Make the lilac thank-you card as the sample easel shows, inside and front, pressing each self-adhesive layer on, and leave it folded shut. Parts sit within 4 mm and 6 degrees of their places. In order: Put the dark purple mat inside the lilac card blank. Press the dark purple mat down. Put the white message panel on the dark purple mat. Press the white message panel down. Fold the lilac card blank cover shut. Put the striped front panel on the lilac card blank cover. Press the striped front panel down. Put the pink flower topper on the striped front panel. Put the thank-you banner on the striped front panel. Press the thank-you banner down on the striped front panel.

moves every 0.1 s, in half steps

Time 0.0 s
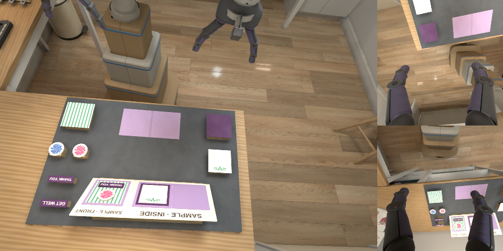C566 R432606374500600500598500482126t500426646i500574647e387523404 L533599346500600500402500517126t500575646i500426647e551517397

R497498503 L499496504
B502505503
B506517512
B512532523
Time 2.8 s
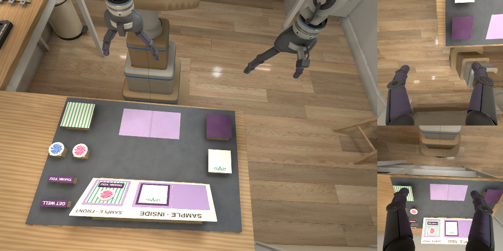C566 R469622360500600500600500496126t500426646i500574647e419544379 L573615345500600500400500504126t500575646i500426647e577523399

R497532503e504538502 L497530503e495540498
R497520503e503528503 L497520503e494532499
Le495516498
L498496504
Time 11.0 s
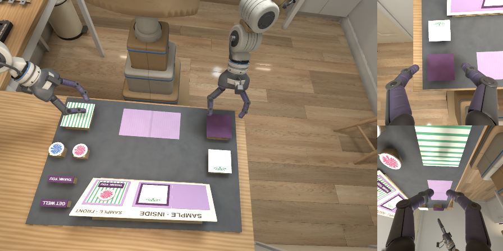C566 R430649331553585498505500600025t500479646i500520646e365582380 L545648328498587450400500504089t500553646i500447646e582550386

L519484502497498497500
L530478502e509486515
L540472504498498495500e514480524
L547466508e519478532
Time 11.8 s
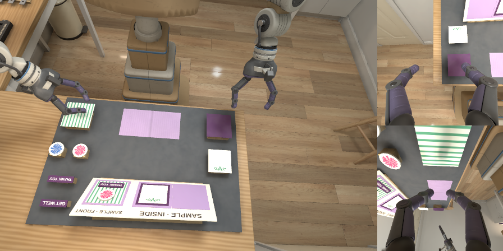C566 R430649331553585498505500600025t500479646i500520646e365582380 L564636331503585447400504502089t500553646i500447646e590542400

L554462530497498501500e532488562
L550466535498498504500e534494567
L544472539497498507500e537504571
L540478539495496511500e537516571
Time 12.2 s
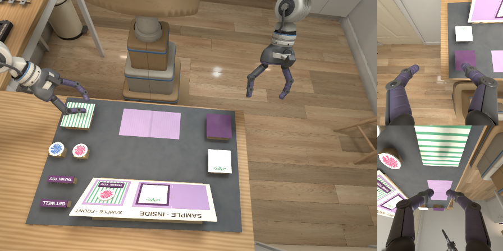C566 R430649331553585498505500600025t500479646i500520646e365582380 L574630338500583445400500500089t500553646i500447646e598542415

L538488537495492515500e538530572
L539502535496486518500e539548565
L539518530496478520500e538564554
L533534525497474521500e535578539
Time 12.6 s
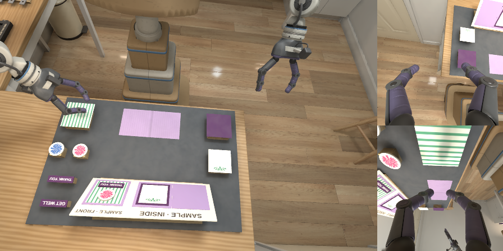C566 R430649331553585498505500600025t500479646i500520646e365582379 L582632344495581442402486489089t500553646i500447646e607551430

L520550520501472522500e531588524
L499562513505476524500e525600507
L474566504507482523500e517604486
L451564496509490519500e509598465
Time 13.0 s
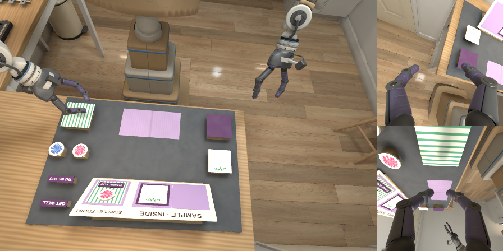C566 R430649331553585498505500600025t500479646i500520646e365582379 L581645345489582444408470474089t500553646i500447646e612570433

L431558489511498516500e498592449
L418550483510504513500e492580438
L410540480508510506500e484564427
L410526476507516499500e476544415
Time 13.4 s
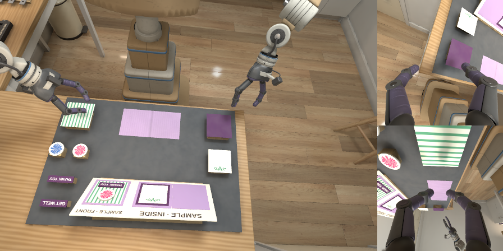C566 R430649331553585498505500600025t500479646i500520646e365582380 L564655341481584450409465476089t500553646i500447646e611586422

L415512474505518493500e469526412
L425506476502520490500e465512417
L438498477500520485500e463498420
L451492478499518482500e464486427
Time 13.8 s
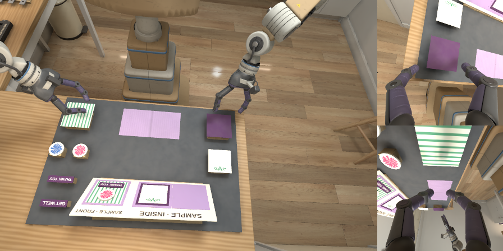C566 R430649331553585498505500600025t500479646i500520646e365582380 L551657337481586454405472487089t500553646i500447646e604588405

L460486478498516479500e463480431
L471482476496516479500e461476439
L481480479494514478500e463472449
L488478482494510480500e468468458
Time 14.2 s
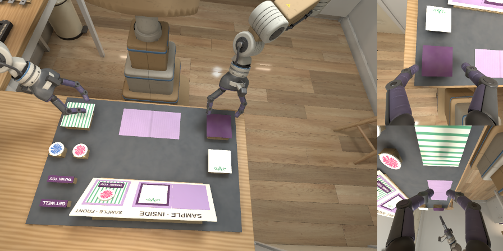C566 R430649331553585498505500600025t500479646i500520646e365582380 L545654331490588453401488499089t500553646i500447646e597583393

L494478484495508481500e473468462
L498480486496506483500e474476469
L500482489495506487500e482480481
L501488494497504492500
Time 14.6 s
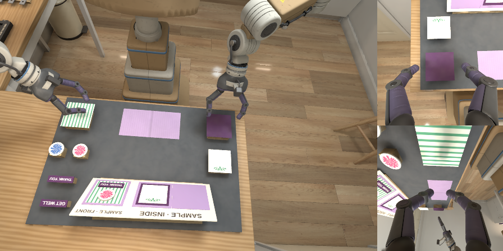C566 R430649331553585498505500600025t500479646i500520646e365582380 L545651328497587450400499504089t500553646i500447646e593578388

L499492497498502495500
hold
hold
hold
R498500504 L500500504
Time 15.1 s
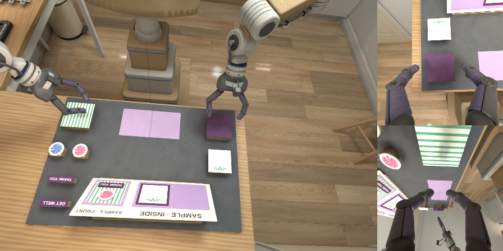C566 R430649331553585498505500600025t500479646i500520646e365582380 L545650327498587450400500504089t500553646i500447646e592577387

R498512504e506518496 L500512504e501540498
R499530502e506540496 L499530502e500572500
R499542502e507556494 L499542502e498586499
R499538502e507556494 L499538502e498578499
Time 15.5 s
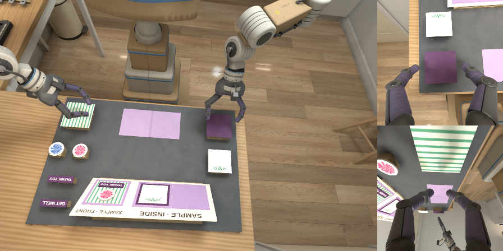C566 R430655331553585498505500600025t500479646i500520646e365589379 L545656327498587450400500504089t500553646i500447646e592588387

R500526504e506548496 L499526502e496566498
R500510504e506528496 Le497542497
Re506510496
hold
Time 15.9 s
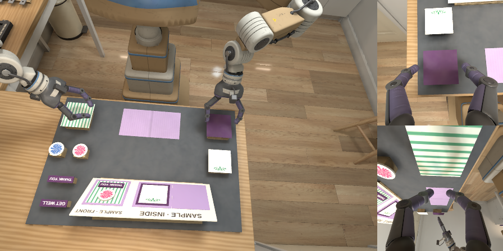C566 R430659331553585498505500600025t500479646i500520646e365596379 L545660327498587450400500504089t500553646i500447646e592598387

hold
hold
L501514503
L502530501e505508504
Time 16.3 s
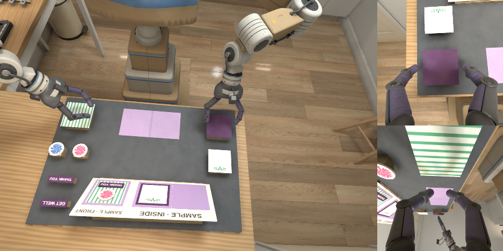C566 R430659331553585498505500600025t500479646i500520646e365596379 L545661327498587450400500504089t500553646i500447646e592598387

L502530501499500502500
L501522503
L498514504
L499508502
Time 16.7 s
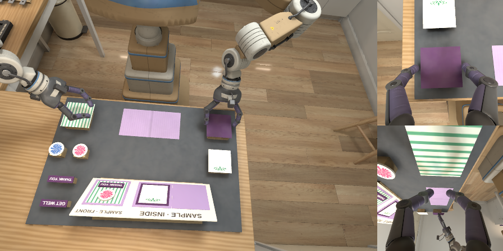C566 R430659331553585498505500600025t500479646i500520646e365596379 L545667327497587450400500504089t500553646i500447646e593600388

hold
L499500502
hold
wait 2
Lt500488500i500512500
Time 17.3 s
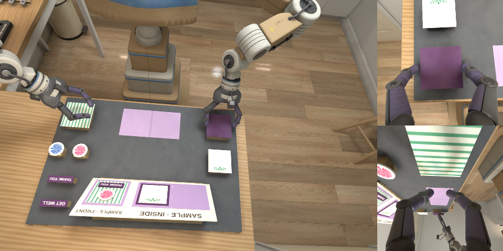C566 R430659331553585498505500600025t500479646i500520646e365596379 L545668327497587450400499504089t500553646i500447646e593600389

L498498504t500496500i500506501
Lt500497500i500504500
Lt500495500i500505500
hold
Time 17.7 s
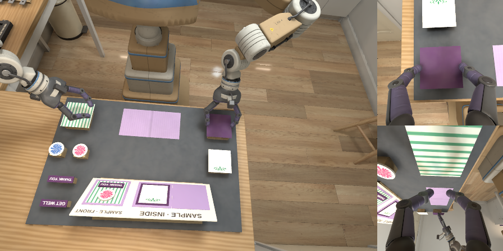C566 R430659331553585498505500600025t500479646i500520646e365596379 L545668327497586450400500504077t500548646i500454647e593600389

Lt500499500
Lt500503500i500501500
Lt500499500i500507500
Lt500495499i500511499
hold
hold
Lt500495500
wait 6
L497496501
hold
hold
L497494501
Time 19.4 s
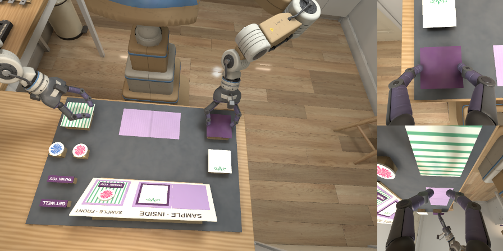C566 R430659331553585498505500600025t500479646i500520646e365596379 L545668327498587450400500504072t500544646i500456646e593600388

L497492501
L498490504
L500490504
L501488503
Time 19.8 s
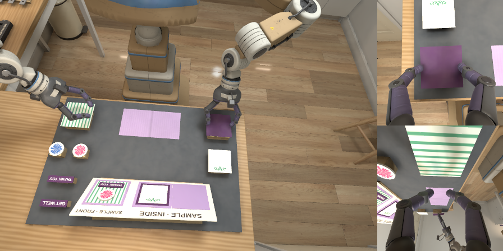C566 R430659331553585498505500600025t500479646i500520646e365596379 L545667327497587450400499504072t500545646i500457646e593600388

L499486502e498486495
L499480502e496482494
L499478502e494482493
L499480502e496482494
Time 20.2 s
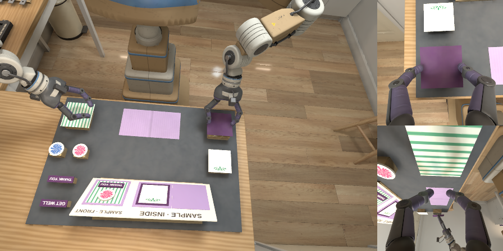C566 R430659331553585498505500600025t500479646i500520646e365595379 L545663327497586450400499504072t500545646i500457646e593596388

L499482502e496482494
L499484502e498480495
L498488504
L499492502
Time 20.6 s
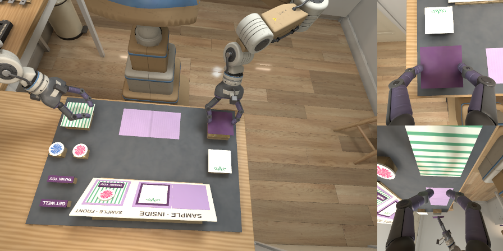C566 R430659331553585498505500600025t500479646i500520646e365596379 L545661327497586450400499504072t500545646i500457646e593593387

Le497492497
hold
L498496504
hold
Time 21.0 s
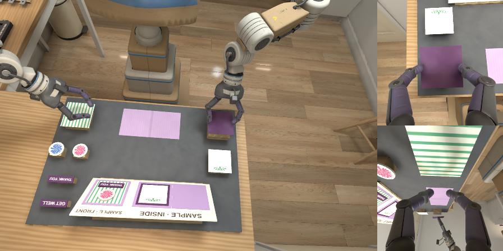C566 R430659331553585498505500600025t500479646i500520646e365596379 L545661327497587450400500504072t500545646i500457646e593591387

hold
L481498503e485494485
L459498504e468480468
L432498505503500499500e446470448
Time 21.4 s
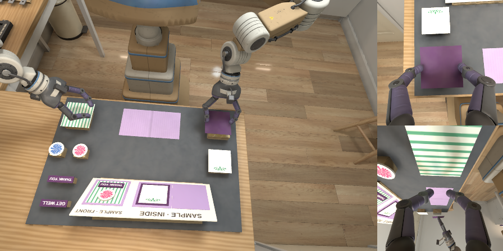C566 R430659331553585498505500600025t500479646i500520646e365596379 L541661327497587450400499504072t500545646i500457646e590590384

L417498505e425466441
L404498506504500500500e409458438
L398498508e397456441
L397498509503500499500e392458452
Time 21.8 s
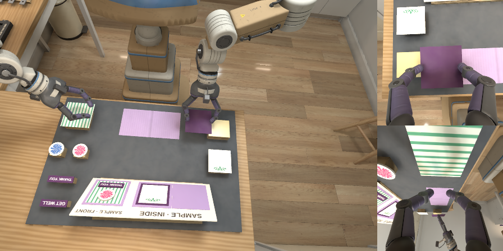C566 R430659331553585498505500600025t500479646i500520646e365596379 L523661328498588452400500504072t500545646i500457646e573581372

L397498509503500499500e389474460
L396498507504500500500e388478470
L396500507e391484480
L394502508504500500500
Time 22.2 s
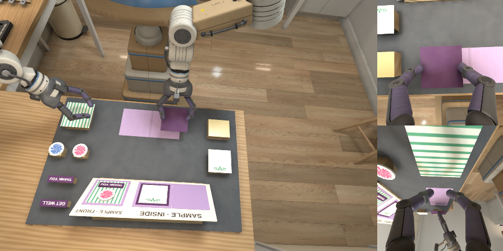C566 R430659331553585498505500600025t500479646i500520646e365596379 L501662329498589454400500504072t500545646i500457646e549576366

L396504509
L398512508
L403518507
L418524508
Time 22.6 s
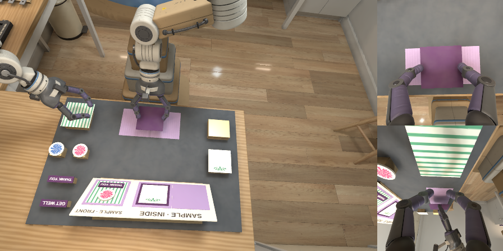C566 R429659331553585498505500600025t500479646i500520646e365596379 L480664330499590456400501504072t500545646i500457646e528579366

L433530508
L455528504
L474524504
L490516502
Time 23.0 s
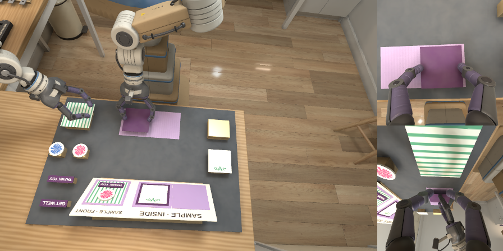C566 R429659331553585498505500600025t500479646i500520646e365596379 L469670331499590456400501504072t500545646i500457646e517584368

L497512503
L499504502502500501500
hold
L503498503500500500500
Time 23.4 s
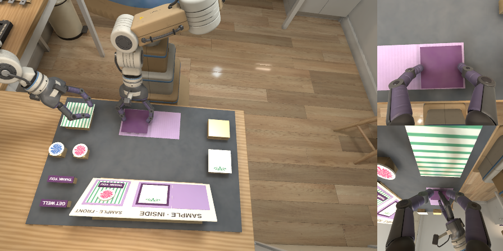C566 R430659331553585498505500600025t500479646i500520646e365596379 L468672331499590456400501504072t500545646i500457646e516585368

hold
hold
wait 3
L505496502
hold
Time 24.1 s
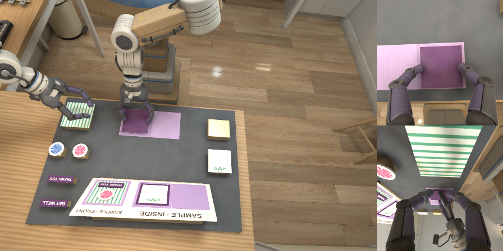C566 R429659331553585498505500600025t500479646i500520646e365596379 L469673331499590456400501504072t500545646i500457646e516585368

hold
L502498501
hold
hold
L502500501
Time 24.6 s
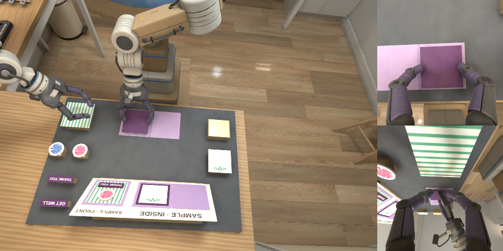C566 R429659331553585498505500600025t500479646i500520646e365596379 L469673331499590456400501504072t500545646i500457646e516585368

L500504500499500502500
L500504500
L502504501
hold
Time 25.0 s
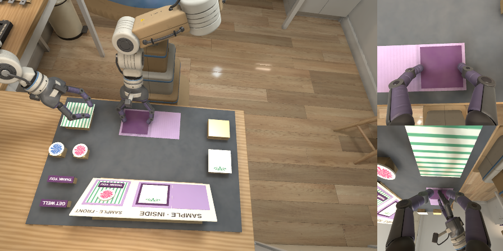C566 R429659331553585498505500600025t500479646i500520646e365596379 L468674330498590456400500504072t500545646i500457646e516586368

hold
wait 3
L501498503t500496500i500509500
L501500503t500501500i500501500
Lt500506500i500493500
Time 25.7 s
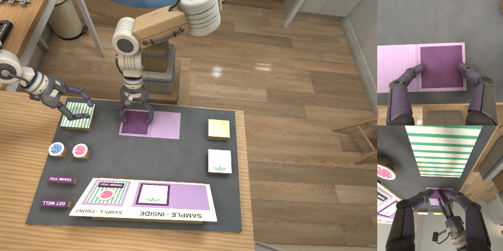C566 R429659331553585498505500600025t500479646i500520646e365596379 L468674330498590456400500504072t500546646i500457647e516586368

L504496502t500507500i500490500
L508492501t500507500i500489500
L517488501499500497500
L530486500500500496500t500501500i500498500
